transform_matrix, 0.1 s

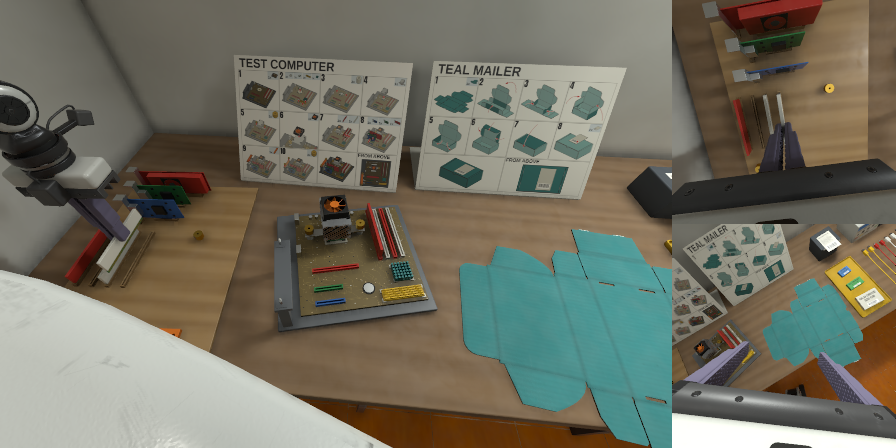R 369 -219 389, 42 3 -91, -34 -92 -19, 128. L 285 552 94, 1 0 -100, 36 -93 0, 5. Base. Camera 141 31 529, 59 26 -77, 40 -92 0
right matrix: 0.839 -0.341 0.423 0.369 -0.388 -0.921 0.026 -0.219 0.381 -0.186 -0.906 0.389; gripper: 0.128
left matrix: 0.932 0.362 0.005 0.285 0.362 -0.932 -0.001 0.552 0.005 0.002 -1.000 0.094; gripper: 0.005
base: 0.000 0.000 0.000

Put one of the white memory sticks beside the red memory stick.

left matrix: 0.950 0.313 0.005 0.289 0.313 -0.950 -0.001 0.544 0.005 0.002 -1.000 0.138; gripper: 0.000
